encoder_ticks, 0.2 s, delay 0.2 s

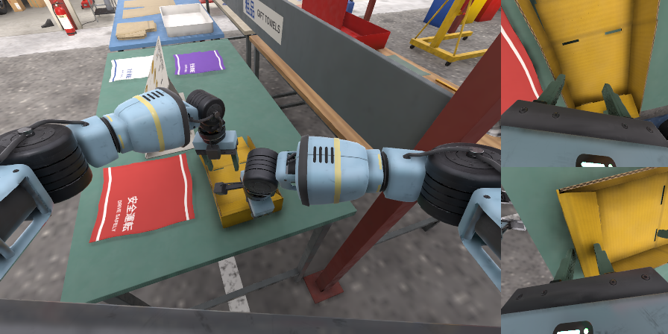R joints 94 12 -101 90 64 -69 -28, 480 15 855, 22 10 -97, 90 36 24, 35. L joints 95 17 -91 60 -93 75 -140, 596 108 885, 1 -11 -99, -5 -99 11, 70. Torso joints 476. Base. Camera 143 4 1395, 67 3 -75, 5 -100 0
3113,2186,899,3070,2780,1259,1730,35,3126,2241,1014,2731,984,2907,455,70,476,0,0,2048

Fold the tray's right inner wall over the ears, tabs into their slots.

3107,2172,901,3039,2814,1245,1704,35,3126,2241,1014,2731,985,2907,455,70,476,0,0,2048
